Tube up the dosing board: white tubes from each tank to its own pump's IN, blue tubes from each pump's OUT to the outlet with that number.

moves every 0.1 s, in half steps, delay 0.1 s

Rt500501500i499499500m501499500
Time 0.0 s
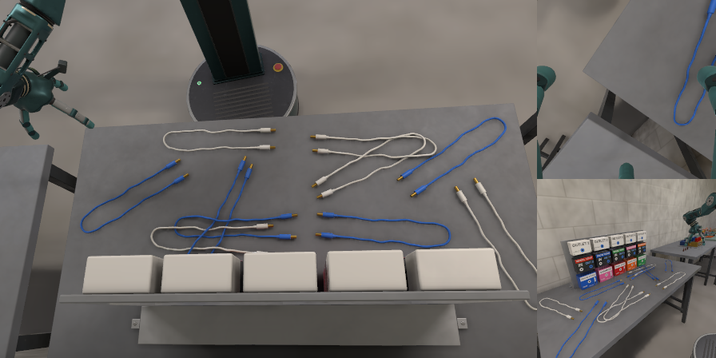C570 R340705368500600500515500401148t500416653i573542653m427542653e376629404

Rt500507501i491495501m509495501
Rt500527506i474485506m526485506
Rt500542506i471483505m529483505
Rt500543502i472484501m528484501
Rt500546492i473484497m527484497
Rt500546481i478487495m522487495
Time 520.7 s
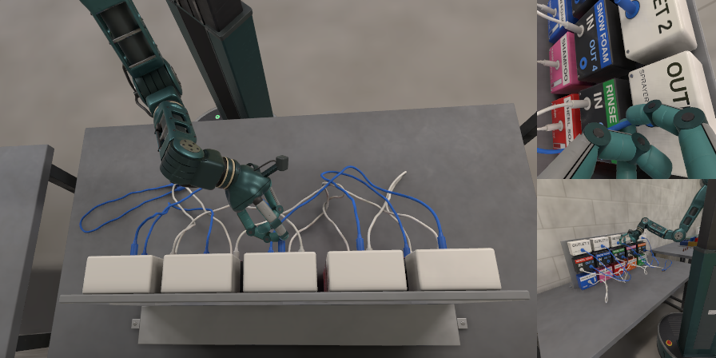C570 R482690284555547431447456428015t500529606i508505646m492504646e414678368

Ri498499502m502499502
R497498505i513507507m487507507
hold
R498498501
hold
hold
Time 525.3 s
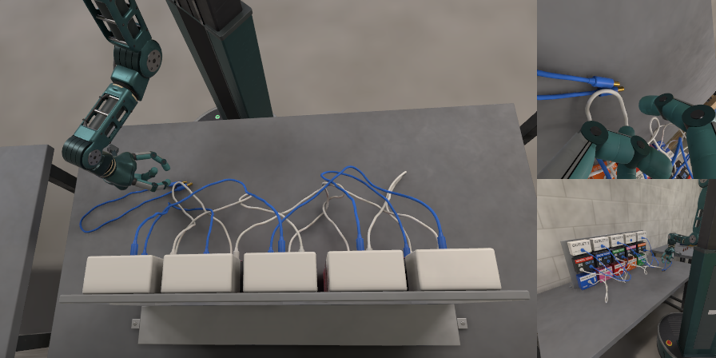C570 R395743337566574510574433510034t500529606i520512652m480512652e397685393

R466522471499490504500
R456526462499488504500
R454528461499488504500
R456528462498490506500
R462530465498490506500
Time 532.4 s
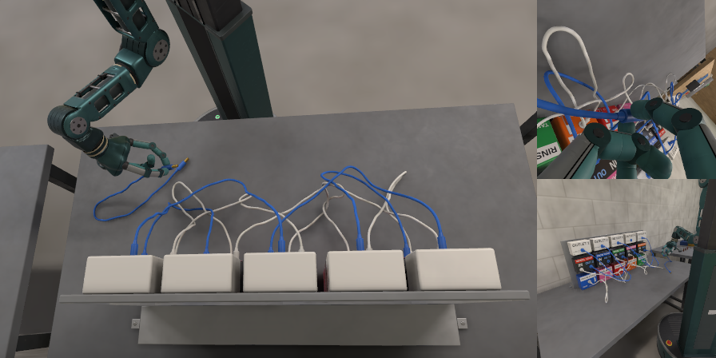C570 R404721333580559486560423519021t500529606i512507652m489506652e401685401

R569400458481500478500
R582408472479482486500
R596422490476460498500
R604438507473444509500
R598458520471436517500
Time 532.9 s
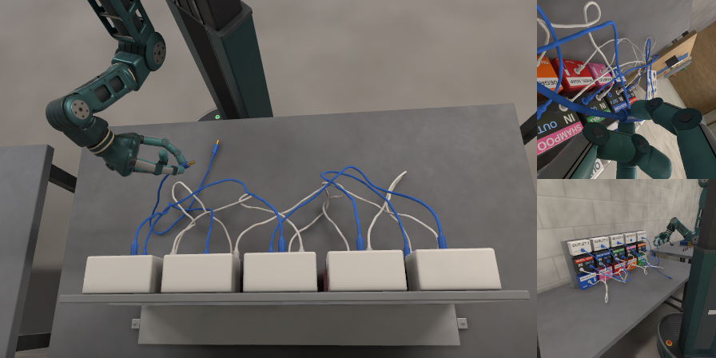C570 R428696327588548492546423545021t500529606i512507652m489506652e399685396

R590472528470436521500
R581482531467436522500
R574486534467436522500
R568490534466436520500
R566492534466436520500
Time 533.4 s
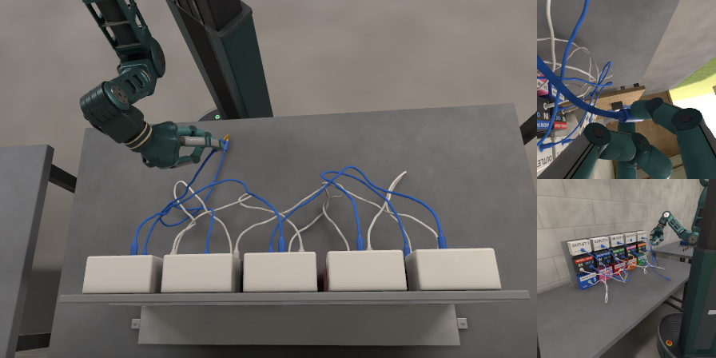C570 R448691335571566523520449584021t500529606i512507652m489506652e402685388

R564494533466438520500
R563494535464438519500
R561494535464438518500
R559496534465438516500
R560498532465438516500
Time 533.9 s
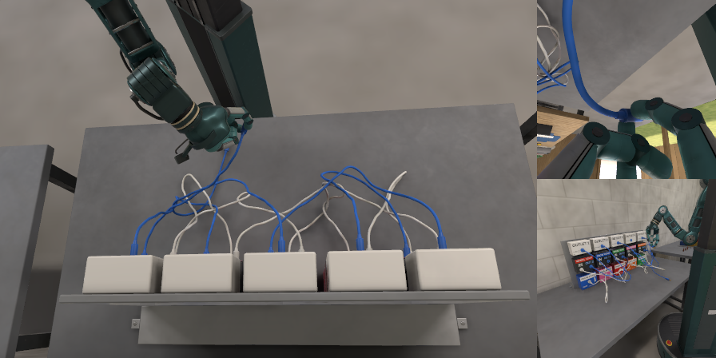C570 R462690344545584531480476595021t500529606i512507652m489506652e408684384

R560498530463438515500
R563500529463438515500
R567506528465438516500
R572522525471440517500
R574538519479444517500
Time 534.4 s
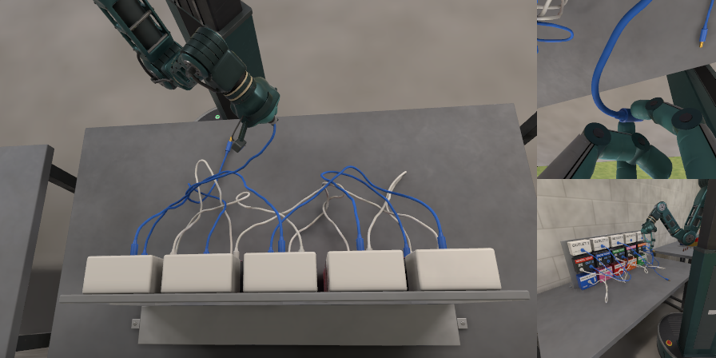C570 R478692351516597519433497574020t500529606i512507652m489506652e419682382

R564560507496462514500
R550576490510484511500
R534588474516502510500
R526588463514512508500
R527582460509526504500
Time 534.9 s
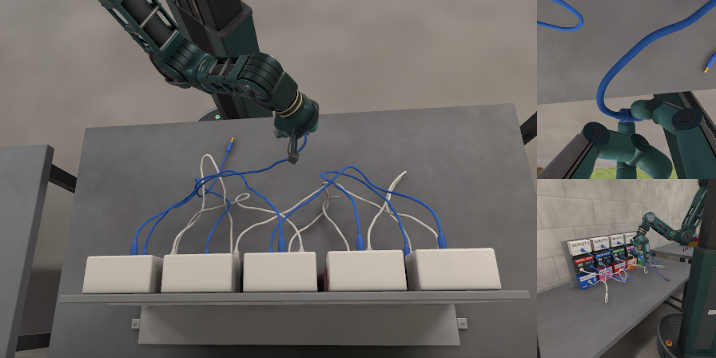C570 R491710350499597523420486558021t500529606i512507652m489506652e427679381

R533568459502542501500
R532534465499558496500
R524500471499570489500
R515478473501574482500
R508470477504572478500
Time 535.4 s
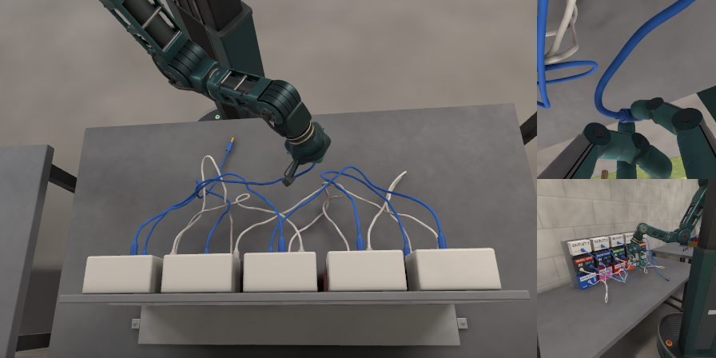C570 R499719341513596523453485587020t500529606i512507652m489506652e430677378

R506468477509568473500
R504470476514568471500
R505470474518566470500
R502472476520564470500
R502472476523564469500
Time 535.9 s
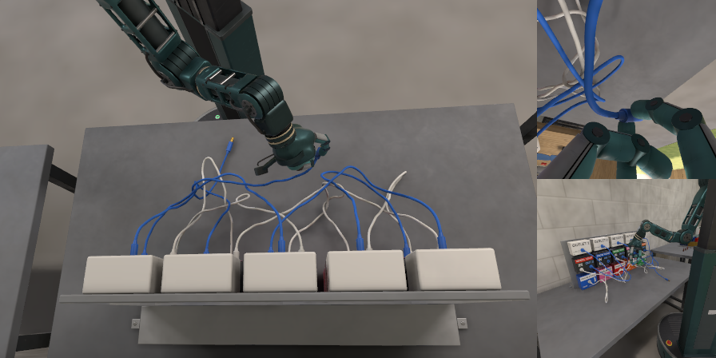C570 R501711333551585514512477597021t500529606i512507652m489506652e424680380

R502474476523562467500
R503476472525562467500
R506478470527560468500
R506480470529560468500
R506482469531560467500
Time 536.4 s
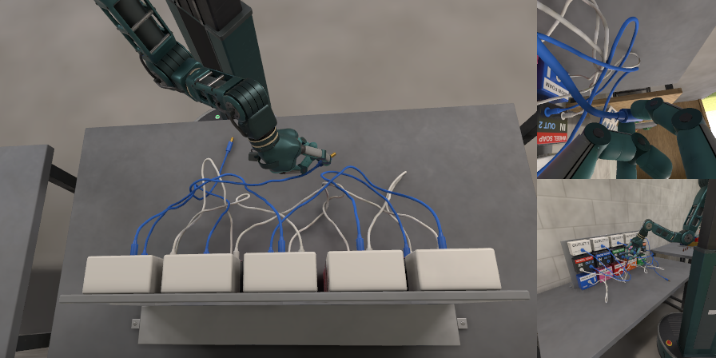C570 R503704326576564495549448570020t500529606i512507652m489506652e420681381

R507486467531560467500
R507488465533560469500
R508492463535558470500
R511494459537558470500
R511500457539558471500
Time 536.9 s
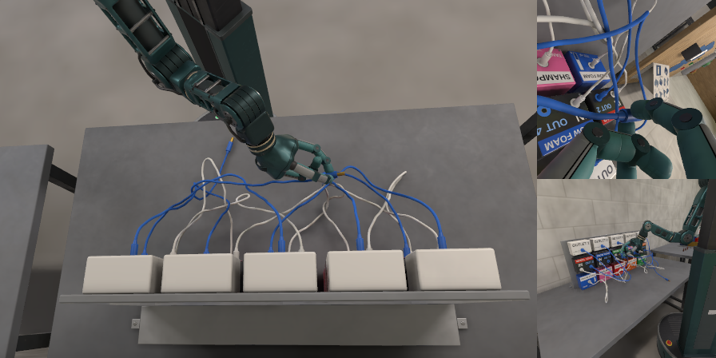C570 R505701316582547469554419521021t500529606i512507652m489506652e421680379

R512504456538558473500
R512508456540558475500
R512510456541556478500
R512514454543556478500
R510518453544558481500
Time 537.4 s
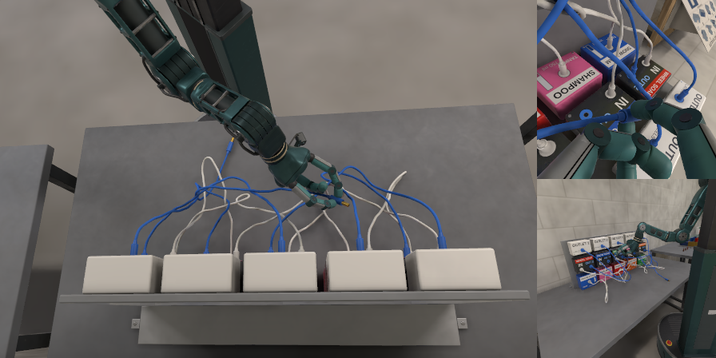C570 R507703305572545447535411471020t500529606i512507652m489506652e425678375

R510522453544558483500
R510524453545556485500
R510524455542554488500
R508522461539550492500
R504520470535544495500
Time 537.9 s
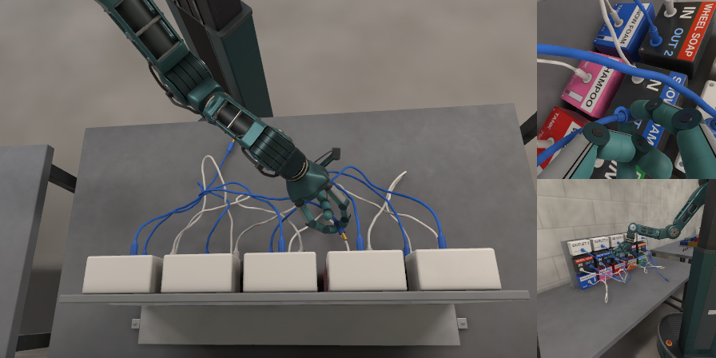C570 R509710291547562437495431428021t500529606i512507652m489506652e436669362

R502516476528536495500
R500512484524528496500
R501508490518522496500
R499504496509512498500
hold
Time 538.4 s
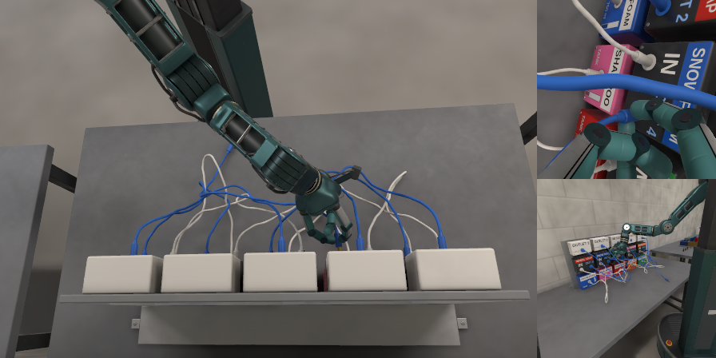C570 R509713288534572440475445420021t500529606i512507652m489506652e440663356

R501498498500502500500
hold
hold
hold
R499504502
R499518502e500518500
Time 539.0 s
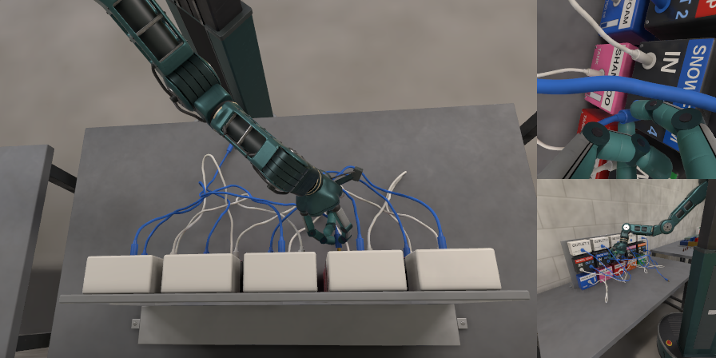C570 R509713287534572440474445420021t500529606i512507652m489506652e440662356

R500532500e500534500
R500538500e501542498
R501528498e501532498
R500514500
hold
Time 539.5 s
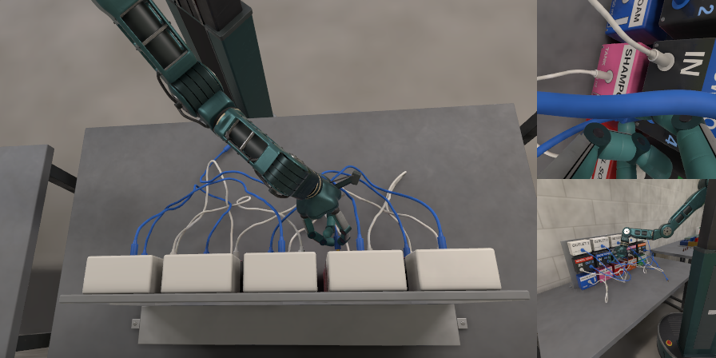C570 R509720287534572440474446420021t500529606i512507652m489506652e440670356

hold
hold
hold
hold
hold
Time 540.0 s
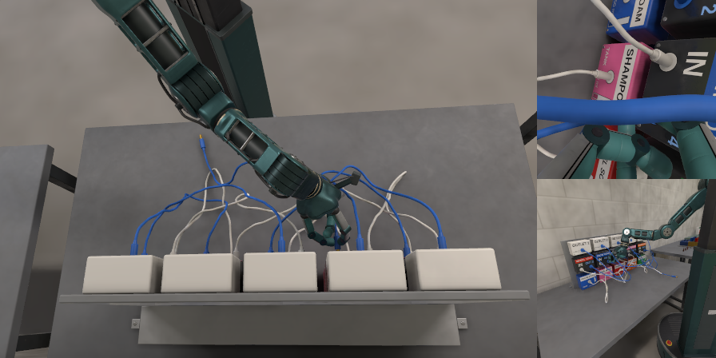C570 R509720287534572440474445420020t500529606i512507652m489506652e440670356

R500500500
hold
R501500496500502500500
R501498490498508499500
R500498485498510499500
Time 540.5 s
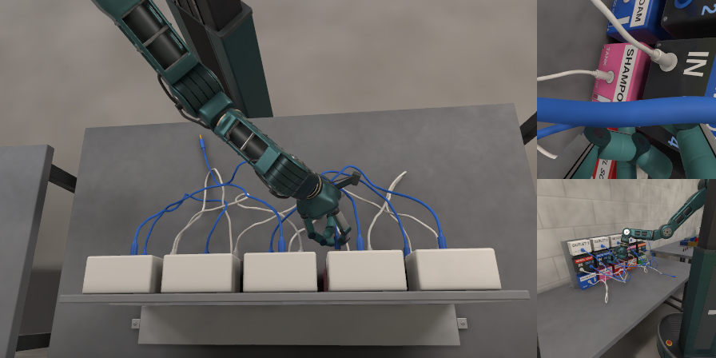C570 R509720287533572439473445421020t500529606i512507652m489506652e440669356

R499500489
R499500489
R500500492
R500500492
R501498490
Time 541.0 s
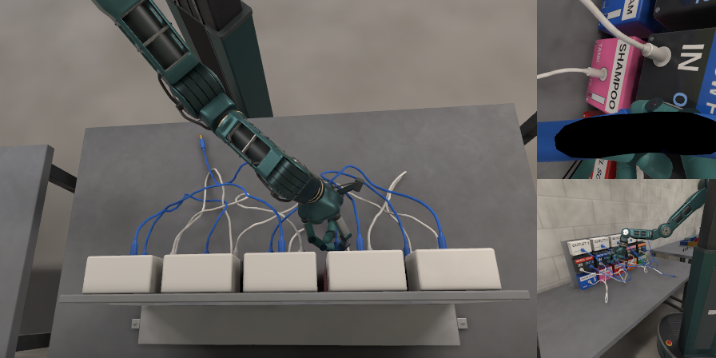C570 R509720284531572438470445422020t500529606i512507652m489506652e441668354

R499498489
R498500491
hold
hold
R498500491
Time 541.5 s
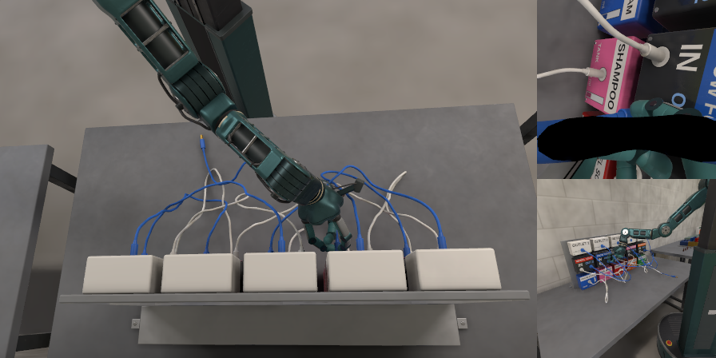C570 R509720284531572438471445422020t500529606i512507651m489506652e441667354

hold
hold
R499502502
R497500512
R491498520
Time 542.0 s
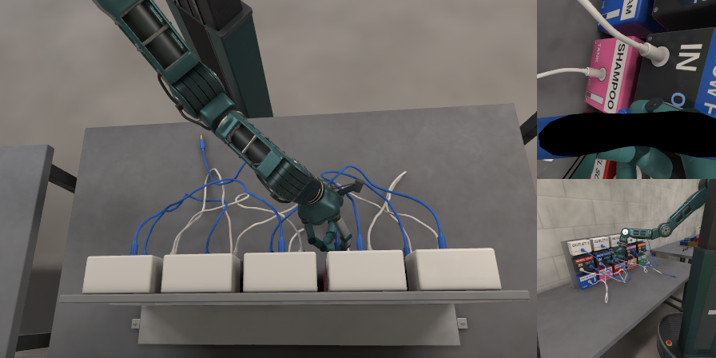C570 R509720284531572437470445422020t500529606i512507652m489506652e441668355

R480490522
R462484519
R454480511
R466486504
R487494501
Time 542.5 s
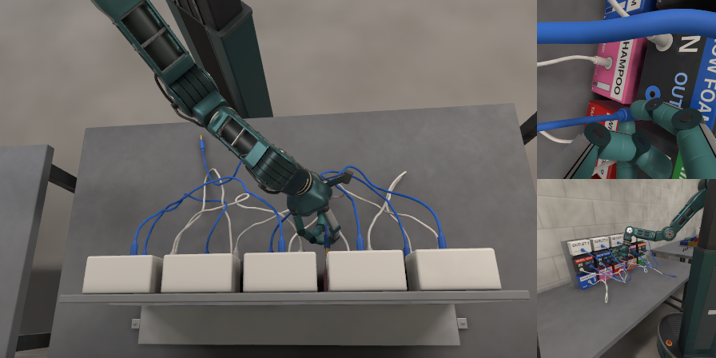C570 R501717288531572437470445422020t500529606i512507652m489506652e435675359

R498500499
hold
hold
hold
hold
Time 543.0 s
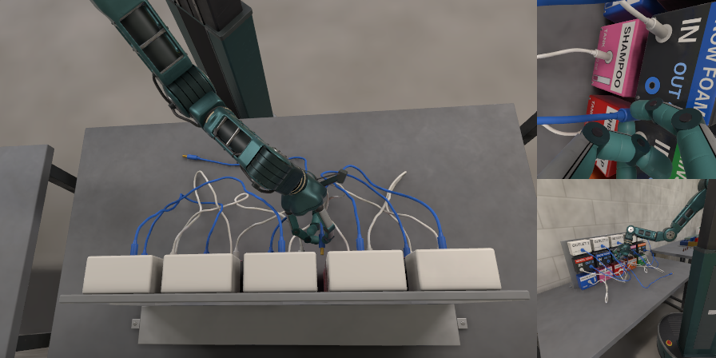C570 R501717288531572437470445422020t500529606i512507652m489506652e434675360

R500500500
R506502500
R518506496498498501500
R528510495496498501500
R532512496496498501500
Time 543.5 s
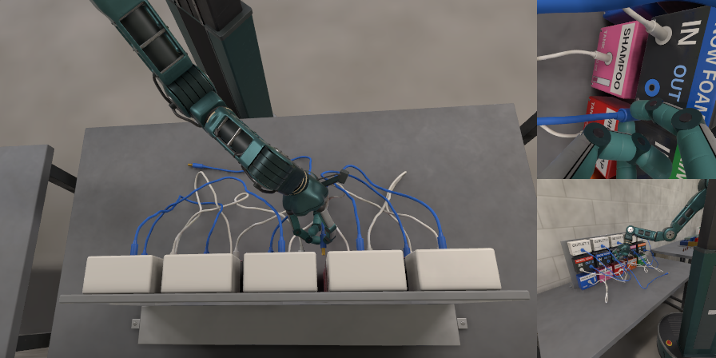C570 R502717288531571437471444422020t500529606i512507652m489506652e435674359

R530512495496498501500
R526510494
R520508495
R510502492
R500500492
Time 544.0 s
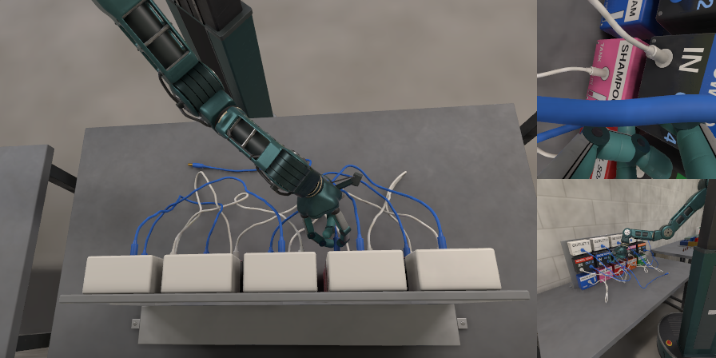C570 R510720286531570436472442424020t500529606i512507652m489506652e441670357

R498498491
R498500491
R498500491
R498500491
R500500492
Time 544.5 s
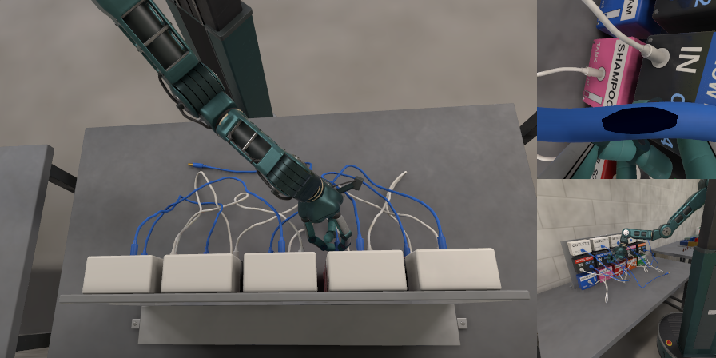C570 R509720284531570436472442423020t500529606i512507652m489506652e441669355

R500498492
hold
hold
R500500500
hold
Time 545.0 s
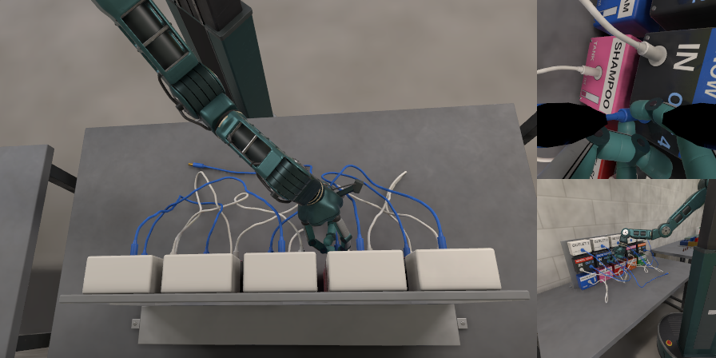C570 R509720283531570436472442423020t500529606i512507652m489506652e441668354

hold
hold
hold
R500500494
R499500487
R500500484
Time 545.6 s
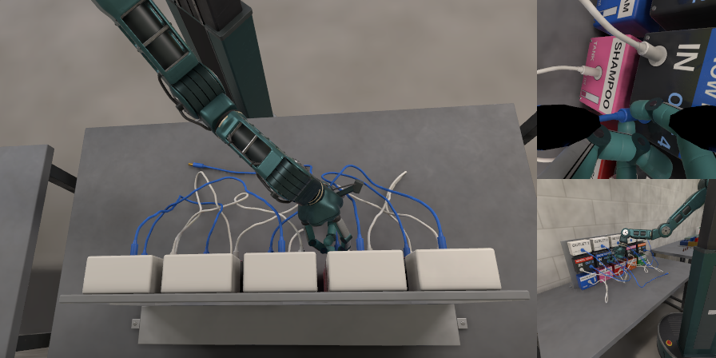C570 R509720282531570436472442423020t500529606i512507652m489506652e441667354

R500500485
R501498490
hold
hold
hold
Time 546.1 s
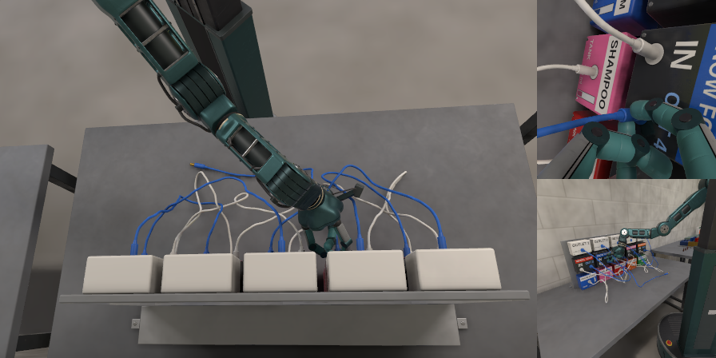C570 R509720280531570436472442423020t500529606i511507651m489506652e442665352

Ri496498496m504498496
R500500492i512507498m488507498
hold
R501500498i513508499m488507497
Ri505503502m494504502
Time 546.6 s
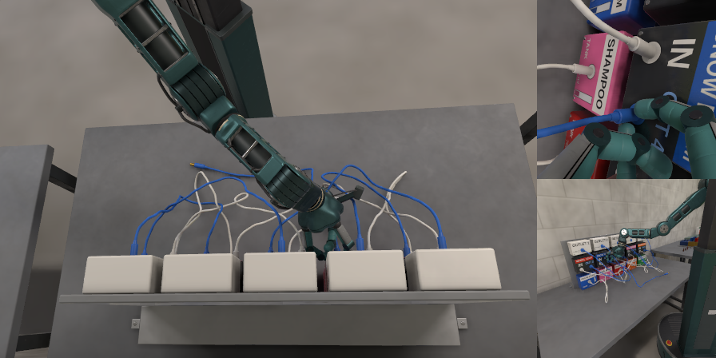C570 R509720279531570436472442424031t500529606i518511649m482510650e442665352

Ri499500503m499500503
Ri496498503m502499503
Ri495497502m503498501
Ri497499501
Ri499500500
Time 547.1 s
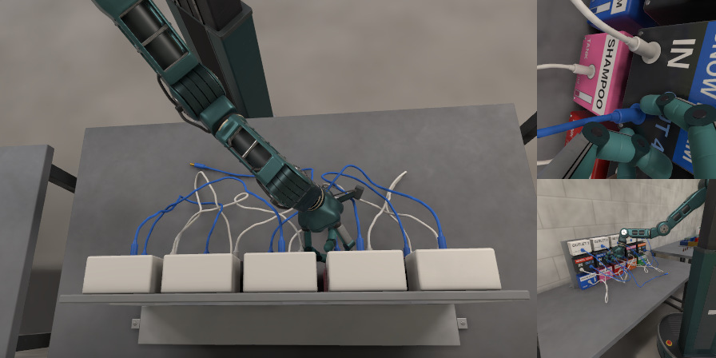C570 R509720279531570436472442424035t500529606i520512653m478512652e442665352

hold
hold
R501502513
R502506525
R502508532
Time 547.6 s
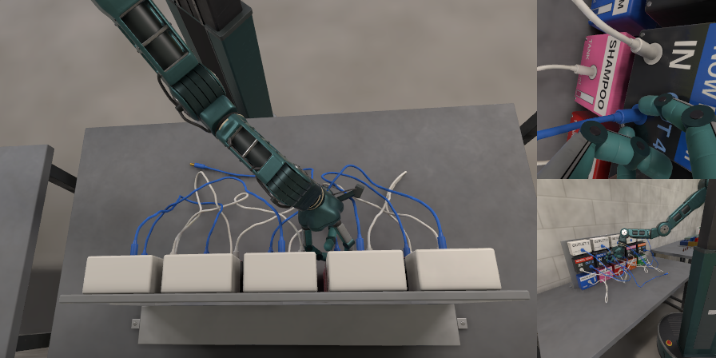C570 R509720281531570436472442423034t500529606i520511653m479512652e442666352

R503506528
R501504519
hold
hold
hold
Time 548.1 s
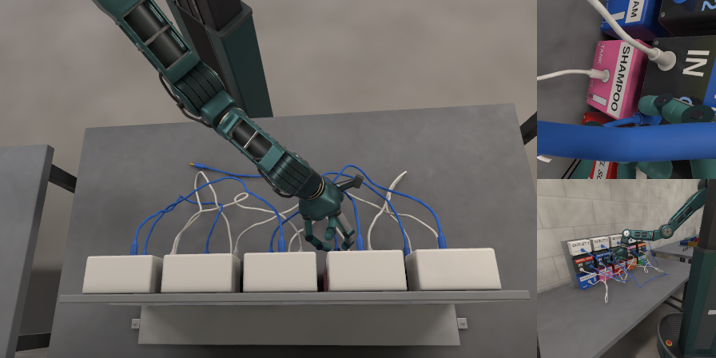C570 R510721286531570436472442423034t500529606i520511653m479512652e441670357

Ri491495500m509495501
R500500500i477487488m521488491
Ri476486485m524486485
Ri480489485m521488485
Ri483490486m519489485
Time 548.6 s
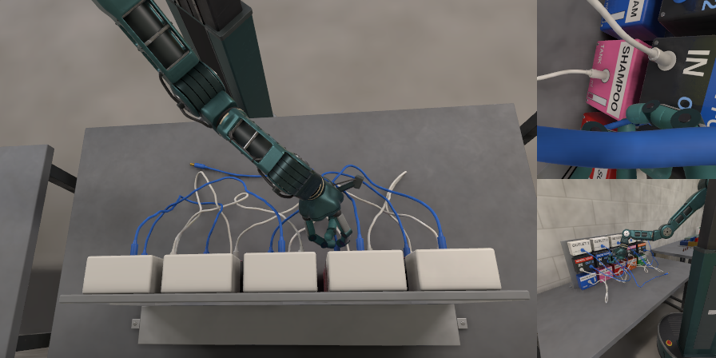C570 R510722286531570436472442423016t500529606i507504647m491505648e441669357

hold
hold
hold
hold
R500500492
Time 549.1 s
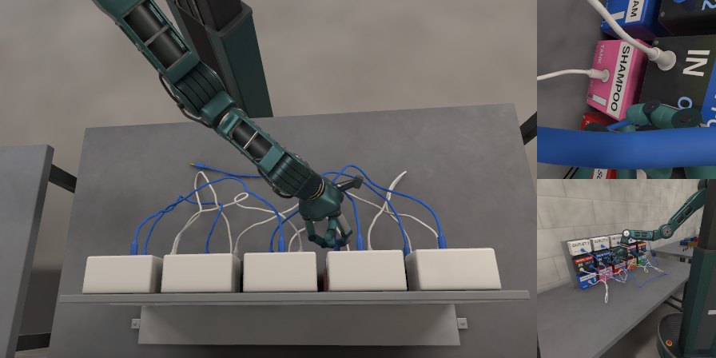C570 R510722286531570436472442423015t500529606i507504647m491505648e441669357

R500500484
R500500477
R498498475i479488482m521488482
R498496467
R498496460
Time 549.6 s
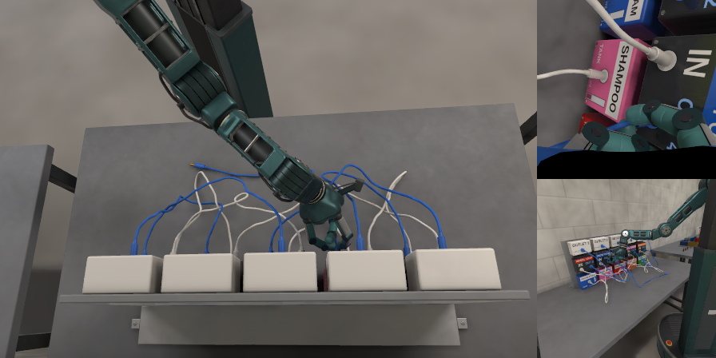C570 R510722284531571437473443423015t500529606i507504645m492505646e442666354

R498494460m521488484
R498492462
R496492462
hold
hold
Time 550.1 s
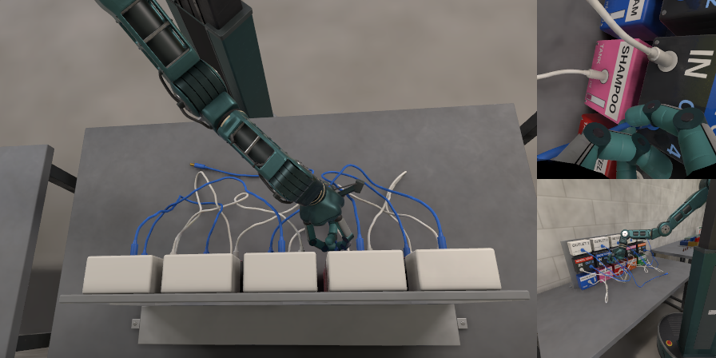C570 R510722284531571437473443422014t500529606i507504644m492505645e442666353

R497492472
R498492485
R498494493
R498494499
R499494504
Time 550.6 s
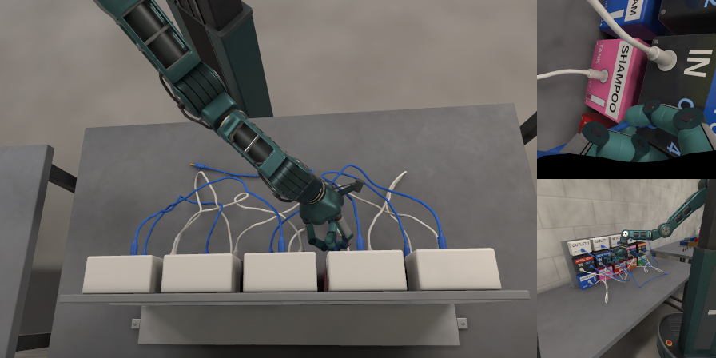C570 R510722284531570436472442423015t500529606i507504645m492505646e442668355

R498494506m521488484
hold
R499498504m521488483
hold
hold
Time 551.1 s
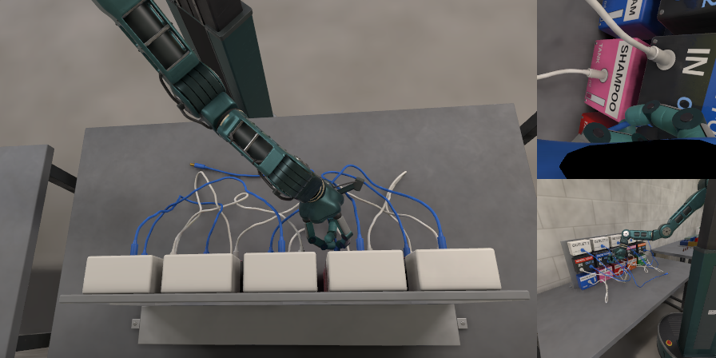C570 R510722285531570436472442424015t500529606i507504645m491505646e441669356

R499498504
R498498506
hold
R499500504
hold
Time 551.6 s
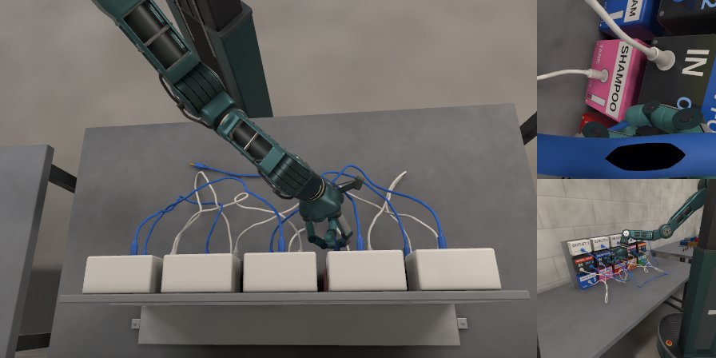C570 R510722285531570436472442423015t500529606i507504645m491505646e441669356

hold
R498500491
R499500481
R500498475
R499496471i480488483
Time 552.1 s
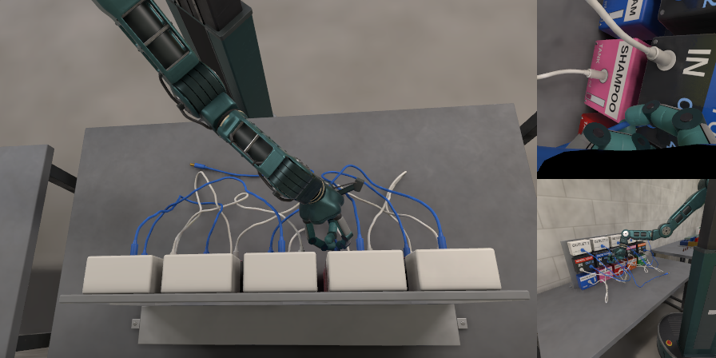C570 R510722284531570436473442423015t500529606i507504645m491505646e441668355

R498494460
R498494454
R498492452
R498492454
hold
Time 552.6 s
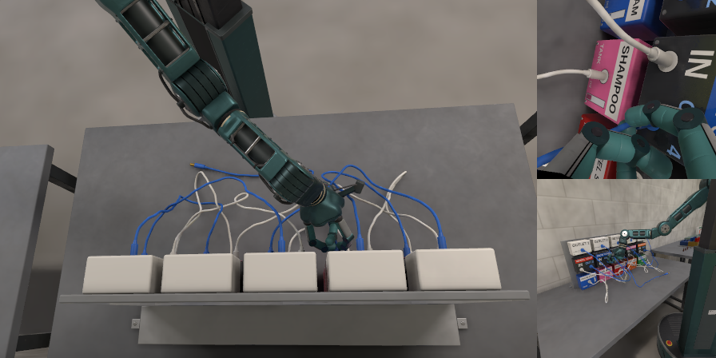C570 R510723283531571437474443422014t500529606i506504644m492505644e443665352

hold
R496492468
R497492481
R496492491
R496492501
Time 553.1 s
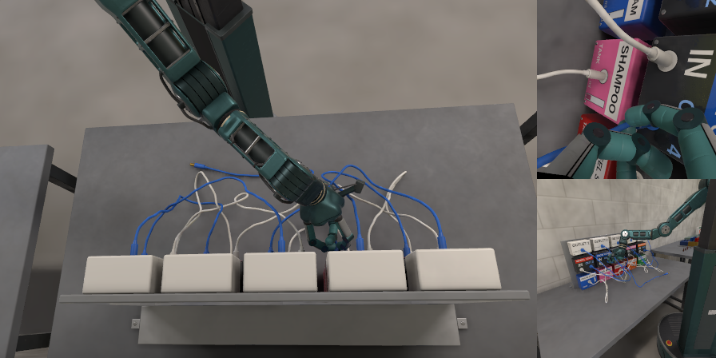C570 R510723284531571436473442423015t500529606i507504644m491505645e442667354

R495492503
R497494503
hold
R497496503
hold
hold
